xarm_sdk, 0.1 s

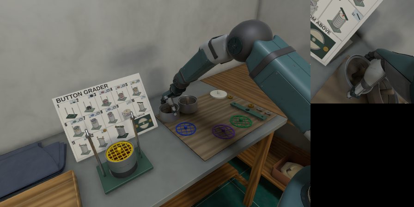R 713 -214 62, 0 0 -100, 94 -33 0, 96, tips 16 -14 122, 21 109 122, 4 106 125. Base. Camera 177 376 586, 63 -58 -51, -72 -68 -11
arm.set_servo_cartesian([712.8, -214.1, 62.1, -179.9, 0.1, 70.8])
arm.set_gripper_position(850)
arm.move_thumb(15.5, -13.8, 121.6)
arm.move_index(20.9, 108.8, 121.8)
arm.move_middle(4.1, 106.3, 125.0)
base.move(0.0, 0.0, 0.0)

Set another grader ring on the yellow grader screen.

arm.set_servo_cartesian([712.9, -214.1, 69.0, -180.0, 0.1, 70.8])
arm.set_gripper_position(809)
arm.move_thumb(15.6, 2.1, 124.5)
arm.move_index(20.5, 98.8, 124.8)
arm.move_middle(4.4, 96.1, 126.1)
